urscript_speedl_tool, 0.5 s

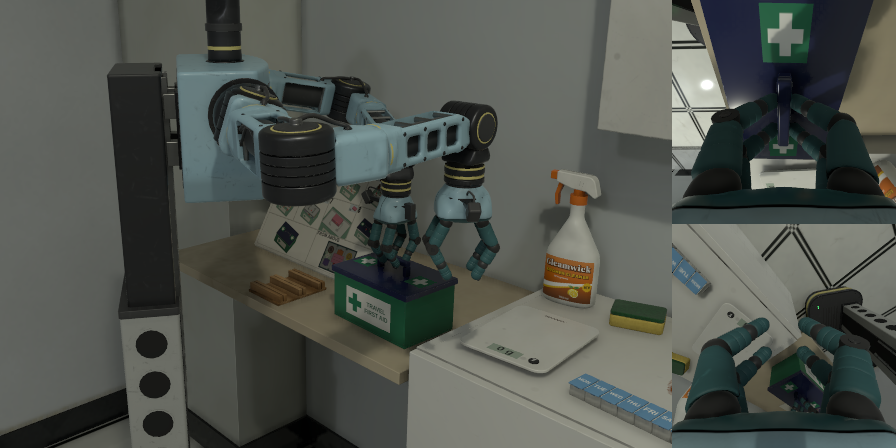R 190 417 1077, 0 100 0, -100 0 -3, 29, tips 19 -23 131, 19 23 131, -19 23 131, -19 -23 131. L 117 529 1415, -1 100 -1, 76 1 65, 7, tips 19 11 130, 19 -12 131, -19 -12 130, -19 11 130. Base. Camera 669, 0 31 95, 100 0 0

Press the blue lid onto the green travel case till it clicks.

speedl(in_tool([0.000, 0.001, 0.000, 0.00, 0.00, 0.00]), a=5) # right
rq_move(188) # right
set_thumb([0.000, 0.000, 0.000]) # right
set_index([0.000, 0.000, 0.000]) # right
set_middle([0.000, 0.000, 0.000]) # right
set_ring([0.000, 0.000, 0.000]) # right
speedl(in_tool([0.001, 0.001, 0.019, 0.00, 0.00, 0.00]), a=5) # left
rq_move(255) # left
set_thumb([0.000, 0.000, 0.000]) # left
set_index([0.000, 0.000, 0.000]) # left
set_middle([0.000, -0.001, 0.003]) # left
set_ring([0.000, 0.000, 0.000]) # left
set_base([0.000, 0.000, 0.000])
